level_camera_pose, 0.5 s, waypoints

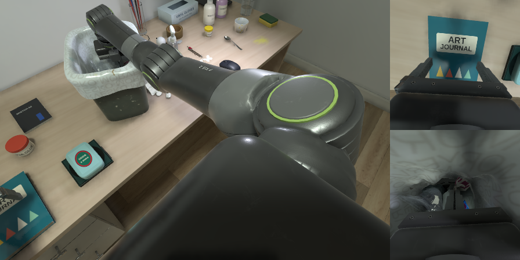R -293 509 647, -9 96 25, 95 1 32, 2. L -529 557 108, -18 97 17, 69 0 72, 110. Camera 627, 0 83 56, 100 0 0
R427627412491596525595501532002 L368639277482597517569500572110

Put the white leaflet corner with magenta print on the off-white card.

R429619405496599514596500528000
